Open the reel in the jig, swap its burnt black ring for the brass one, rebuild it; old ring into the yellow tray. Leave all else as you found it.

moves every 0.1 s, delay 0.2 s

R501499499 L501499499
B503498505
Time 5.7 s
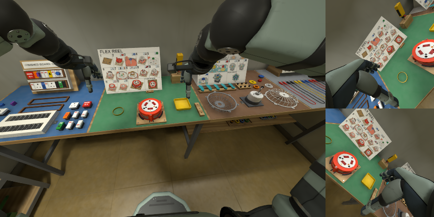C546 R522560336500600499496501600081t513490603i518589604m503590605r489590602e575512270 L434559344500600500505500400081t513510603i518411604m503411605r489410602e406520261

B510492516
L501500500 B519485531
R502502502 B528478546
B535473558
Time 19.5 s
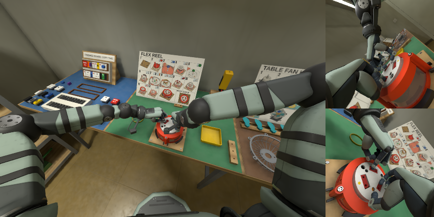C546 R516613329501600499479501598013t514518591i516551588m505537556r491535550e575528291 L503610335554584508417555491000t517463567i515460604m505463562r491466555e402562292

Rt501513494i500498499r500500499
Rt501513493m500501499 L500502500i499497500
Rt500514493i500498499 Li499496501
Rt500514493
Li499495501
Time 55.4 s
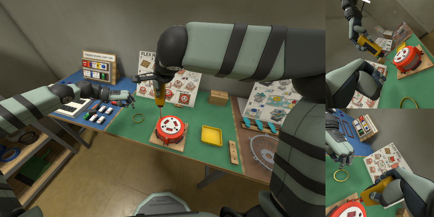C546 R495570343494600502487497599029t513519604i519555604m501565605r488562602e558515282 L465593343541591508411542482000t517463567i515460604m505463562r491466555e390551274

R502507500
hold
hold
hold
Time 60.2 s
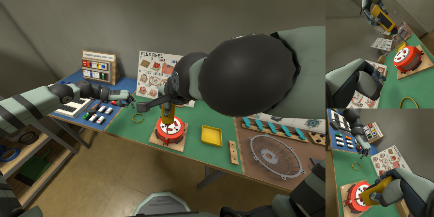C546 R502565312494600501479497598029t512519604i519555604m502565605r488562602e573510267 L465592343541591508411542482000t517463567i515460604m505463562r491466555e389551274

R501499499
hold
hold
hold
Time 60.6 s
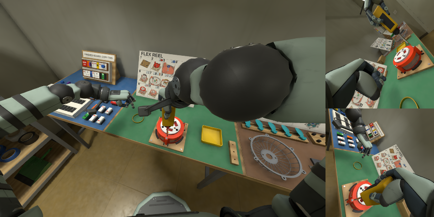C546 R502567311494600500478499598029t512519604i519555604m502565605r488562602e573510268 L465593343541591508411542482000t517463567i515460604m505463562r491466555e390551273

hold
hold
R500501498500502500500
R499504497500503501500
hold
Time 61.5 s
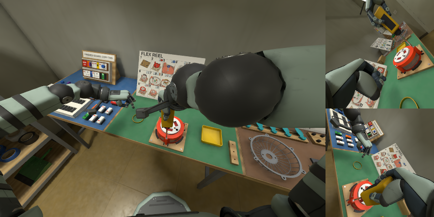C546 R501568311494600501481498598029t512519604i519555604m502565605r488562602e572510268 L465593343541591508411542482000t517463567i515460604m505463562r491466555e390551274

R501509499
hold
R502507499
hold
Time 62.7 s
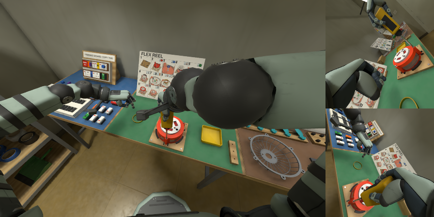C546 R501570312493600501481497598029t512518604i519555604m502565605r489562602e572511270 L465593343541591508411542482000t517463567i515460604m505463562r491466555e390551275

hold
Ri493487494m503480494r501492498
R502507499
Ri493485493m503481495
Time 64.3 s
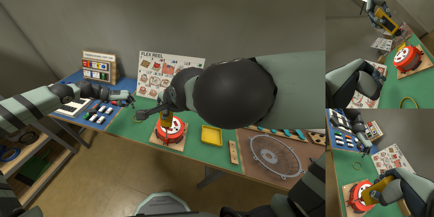C546 R501569312493600502481497598024t516522603i522551603m500568605r488563602e572510269 L465592343541591508411542482000t517463567i515460604m505463562r491466555e390551274

hold
hold
hold
hold
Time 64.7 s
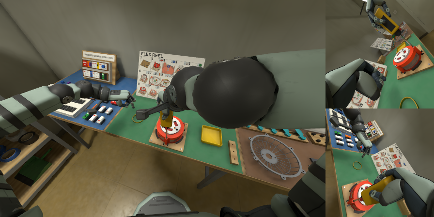C546 R501569312493600502481497598024t516522603i522551603m500568605r488563602e572510269 L465593343541591508411542482000t517463567i515460604m505463562r491466555e390551274

hold
R502505499
hold
hold
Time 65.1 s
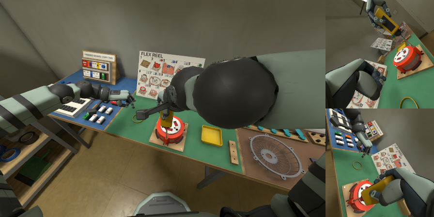C546 R501569312493600502481497598024t516522603i522551603m500568605r488563602e572510269 L465592343541591508411542482000t517463567i515460604m505463562r491466555e390551274

hold
R502506498
R502507498
hold
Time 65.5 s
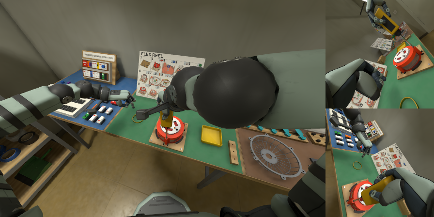C546 R501569312493600502481497598024t516522603i522551603m500568605r488563602e572510269 L465592343541591508411542482000t517463567i515460604m505463562r491466555e390551274

hold
hold
hold
R502507499
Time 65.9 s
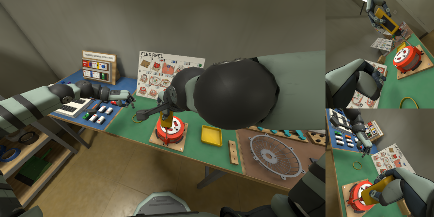C546 R501569312493600502481497598024t516522603i522551603m500568605r488563602e572510269 L465592343541591508411542482000t517463567i515460604m505463562r491466555e390551274

hold
hold
hold
hold
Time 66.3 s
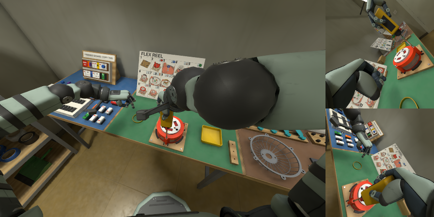C546 R501569312493600502481497598024t516522603i522551603m500568605r488563602e572510269 L465593343541591508411542482000t517463567i515460604m505463562r491466555e390551274

R502502499
R502498499
R501496499
R501494498
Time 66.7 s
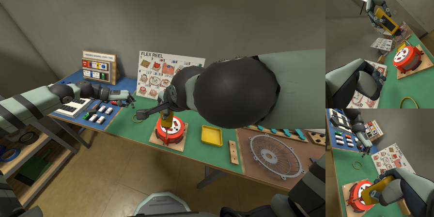C546 R501569312494600501481498598024t516522603i522551603m500568605r488563602e572510269 L465593343541591508411542482000t517463567i515460604m505463562r491466555e390551274

R501492497
R501490498
R505486503500501500500
R511483508
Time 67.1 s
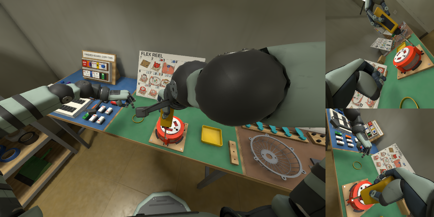C546 R501567311494600501481498598024t516523603i522551603m500568606r488564603e572510267 L465592343541591508411542482000t517463567i515460604m505463562r491466555e390551274

R522488518500502500500e514506504
R532496527500504500500t504540477i495483493m504479494r502490497
R536500531500504500500
R535501531500504500500
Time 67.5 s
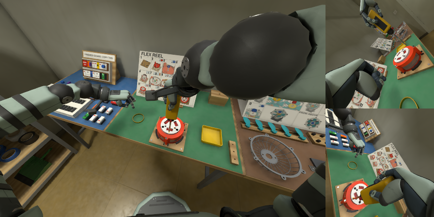C546 R506562316494600501482498598024t516523603i522551603m500568606r488564603e576511267 L465592343541591508411542482000t517463567i515460604m505463562r491466555e390551274

R531503527501503500500i497480490m505478493r503491498
R525506521501503500500
R515507512
R505506503
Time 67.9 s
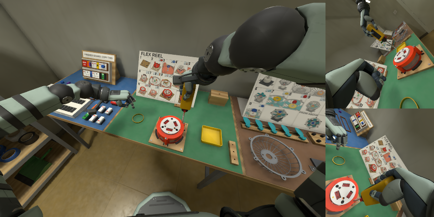C546 R522564330494600501488498599025t514523603i519553604m499569606r487564603e583515269 L465593343541591508411542482000t517463567i515460604m505463562r491466555e389551273

R501504499
R500501498
hold
hold
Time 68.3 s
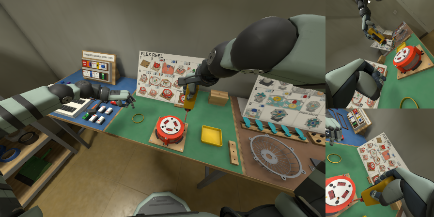C546 R525567332494600501490498599025t514523603i519553604m499569606r487565603e586517270 L465593343541591508411542482000t517463567i515460604m505463562r491466555e389551273

hold
hold
R500499499
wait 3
R500502496502493500500
R500505494505487500500
R501504495504491500500
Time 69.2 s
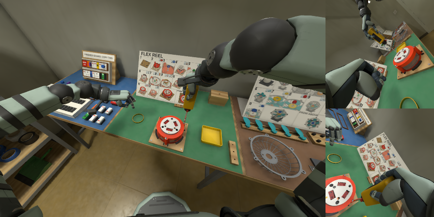C546 R524567332494600501490498599025t514523603i519553604m499569606r487565603e586517271 L465593343541591508411542482000t517463567i515460604m505463562r491466555e389551273

R501500497501497500500
R500501499
R500504499
R500507499r502491498
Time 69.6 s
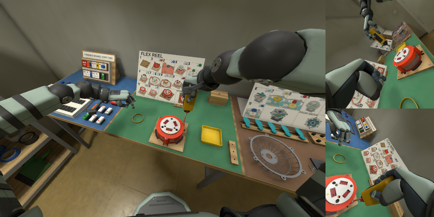C546 R524569331493600504478494597025t514523603i518553604m499569606r487565603e590520270 L465593343541591508411542482000t517463567i515460604m505463562r491466555e389551273

R501508499
R502508498
hold
hold
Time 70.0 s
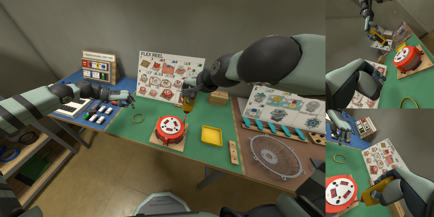C546 R524570332493600505478493597025t514523603i518553604m499569606r487565603e591521271 L465593343541591508411542482000t517463567i515460604m505463562r491466555e390551274

hold
hold
hold
R502507499
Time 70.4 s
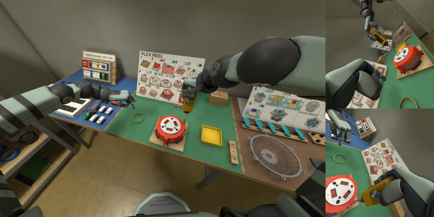C546 R524571332493600506478493597025t514523603i518553604m499569606r487564602e591521271 L465593343541591508411542482000t517463567i515460604m505463562r491466555e390551274

hold
hold
hold
hold
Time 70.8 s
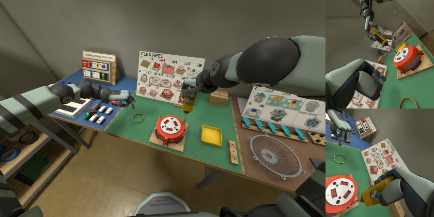C546 R524571332493600506478493597025t514523603i518553604m499569606r487564602e591521271 L465593343541591508411542482000t517463567i515460604m505463562r491466555e390551274

hold
hold
Rt506539478m504478494r502492498
hold
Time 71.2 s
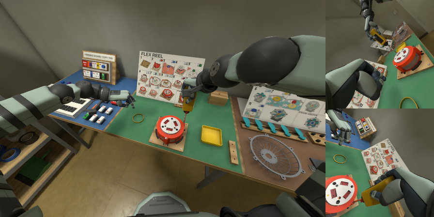C546 R524570332493600506478493597025t514523603i518553604m499569606r487564602e591521271 L465593343541591508411542482000t517463567i515460604m505463562r491466555e390551274

hold
hold
hold
R503508499
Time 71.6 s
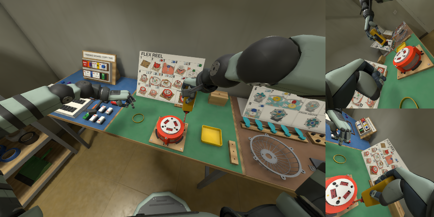C546 R524570332492600506478493597025t515523603i518553604m497568606r487564602e591521271 L465593343541591508411542482000t517463567i515460604m505463562r491466555e390551274

hold
hold
hold
hold
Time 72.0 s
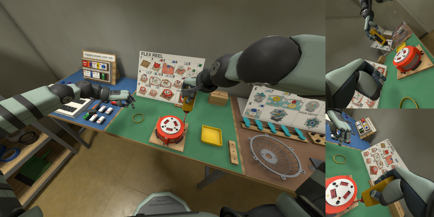C546 R524570332492600506478493597025t515524603i518553604m497568606r487564602e591521271 L465593343541591508411542482000t517463567i515460604m505463562r491466555e390551274

R504508499
hold
hold
Rt504539478r502494499
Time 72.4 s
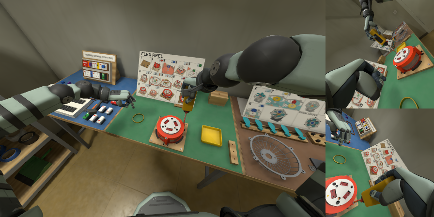C546 R524570332492600506478493597025t515524603i518553604m497568606r487564602e591521271 L465593343541591508411542482000t517463567i515460604m505463562r491466555e390551274

hold
R503509500
hold
R503507499
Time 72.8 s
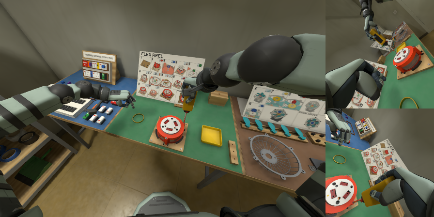C546 R524570332492600506478492597025t514524603i518553604m497569606r486564602e591521271 L465593343541591508411542482000t517463567i515460604m505463562r491466555e390551274

R503505499
hold
hold
hold
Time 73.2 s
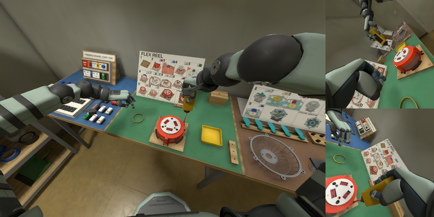C546 R524570332493600505478493597025t514524603i518553604m497569606r486564602e591520271 L465593343541591508411542482000t517463567i515460604m505463562r491466555e390551274

hold
R502505499
Rt504538479
hold
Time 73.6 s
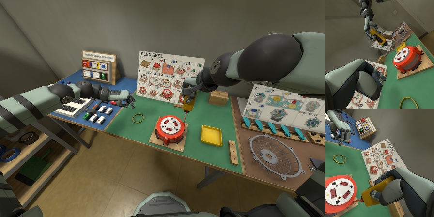C546 R524570332493600505478493597025t514524603i518553604m497569606r486564602e591520271 L465593343541591508411542482000t517463567i515460604m505463562r491466555e390551274

hold
hold
hold
R502504499
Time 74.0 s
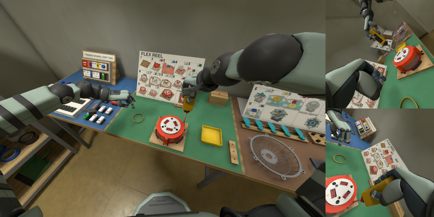C546 R524570332493600505478493597025t514523603i517553604m497569606r486564602e591520271 L465593343541591508411542482000t517463567i515460604m505463562r491466555e390551274

R502501499
R502497499
R502495499
R501493498e501502502
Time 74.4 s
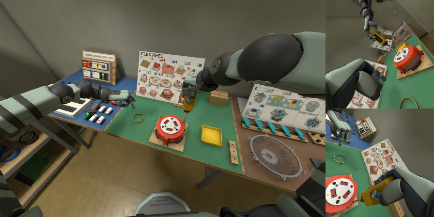C546 R524569332493600505478494597025t513523603i517553604m497569606r486564602e590520271 L465593343541591508411542482000t517463567i515460604m505463562r491466555e390551274

R501489497e500500501
R503485500
R513485510500501500500r501493499
R525487521500503500500
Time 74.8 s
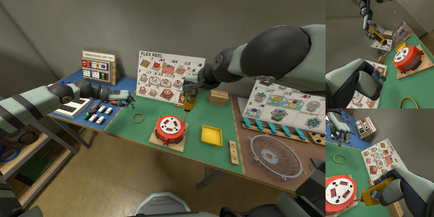C546 R524567331493600504478494597025t513523603i517553604m497569606r486565602e590520270 L465592343541591508411542482000t517463567i515460604m505463562r491466555e389551273

R536492530500504500500
R541496534500505500500
R543498536501505500500
R543497536501505500500
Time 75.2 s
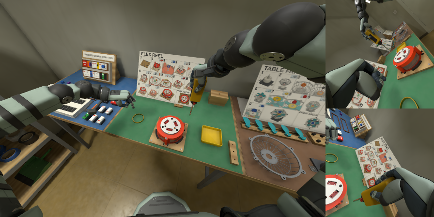C546 R534562340493600504481495598025t513523603i517553604m497569606r485565602e592521270 L465593343541591508411542482000t517463567i515460604m505463562r491466555e390551274

R542497535500505500500
R541497535500505500500
R541498536501506500500
R541498536501506500500
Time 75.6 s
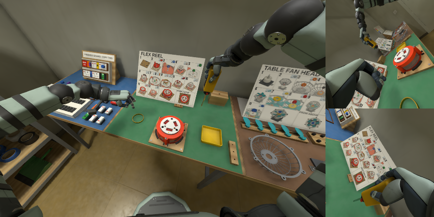C546 R551562354493600505488495599025t513523603i517553604m497569606r485565602e594524272 L465593343541591508411542482000t517463567i515460604m505463562r491466555e389551273

R542498537501505500500
R542498536500505500500
R540499535500505500500
R537499533501505500500
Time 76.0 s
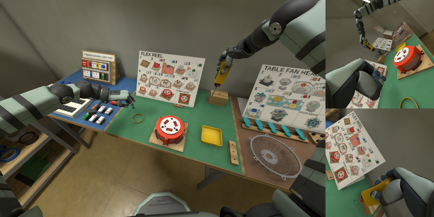C546 R571562372493600505497495600025t513523603i517553604m497569606r485565602e589526279 L465593343541591508411542482000t517463567i515460604m505463562r491466555e389551273

R531503526501505499500e471519530
R522507518e484519521
R513509508501502500500e495516513
R506508501e500509506
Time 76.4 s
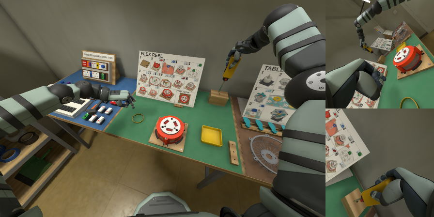C546 R588563386494600505503495600025t513523603i517553604m497569606r485565602e576532292 L465593343541591508411542482000t517463567i515460604m505463562r491466555e389551273

R502504498
R500501498
R499500498
hold
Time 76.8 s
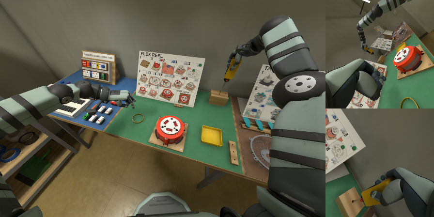C546 R591566389494600506505494600025t512523603i517553604m497569606r485565602e576536295 L465592342541591508411542482000t517463567i515460604m505463562r491466555e389551273

hold
hold
hold
hold
R499498496
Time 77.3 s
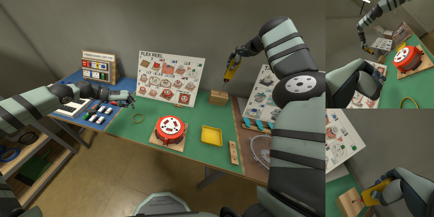C546 R591567389494600506505494600025t512523603i517553604m497569606r485565602e576536296 L465593343541591508411542482000t517463567i515460604m505463562r491466555e389551273

Rm505479493r501494499
hold
hold
R500504499500499499500t506541477i499476488m507476493
R501509500501498498500
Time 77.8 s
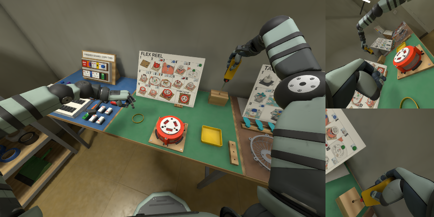C546 R591567389494600506505494600025t513523603i517553604m496569606r485565602e576536295 L465593343541591508411542482000t517463567i515460604m505463562r491466555e389551273

R501512500501498498500i499478489
R500511498500499499500i497483492m505475492
R500512498
hold
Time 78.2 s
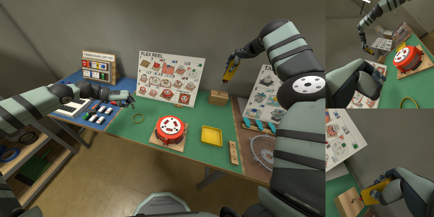C546 R592569389496600507503493600023t514524603i520550603m498569606r485565602e579536295 L465593343541591508411542482000t517463567i515460604m505463562r491466555e389551273

Ri495486494m506474492r502493499
Rt501539477i494488495
Ri495486494
Ri496483492
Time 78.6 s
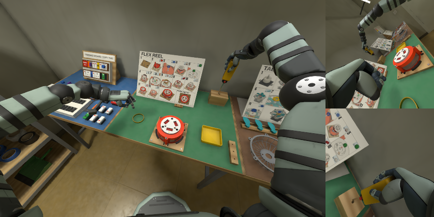C546 R592569390496600508502492600021t517525603i523550603m497569606r485564602e580536295 L465593343541591508411542482000t517463567i515460604m505463562r491466555e390551274

R503506500
R503500500i495485493
R501496500
R500494499
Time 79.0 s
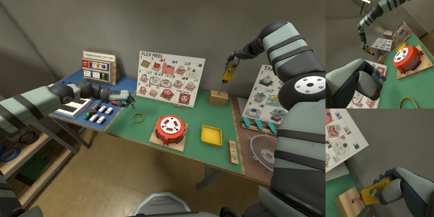C546 R592569390496600507502493600022t515525603i522550603m498570606r486565603e579536296 L465593343541591508411542482000t517463567i515460604m505463562r491466555e390551274

R500494497i497482491
R500494496
hold
Ri497484492m505472491
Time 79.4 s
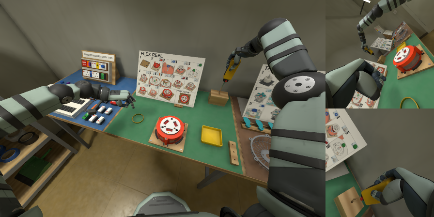C546 R592568389496600506503494600023t512525603i519551603m498571606r485567603e576536295 L465593342541591508411542482000t517463567i515460604m505463562r491466555e389551273

hold
hold
R499504497499502498500
R499508496499503496500
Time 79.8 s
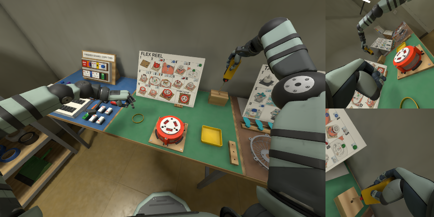C546 R592567389496600506503494600022t513525603i520550603m497570606r485566603e576536296 L465593343541591508411542482000t517463567i515460604m505463562r491466555e389551273

R499510497499502497500
R500509497
R500505498500501499500
hold
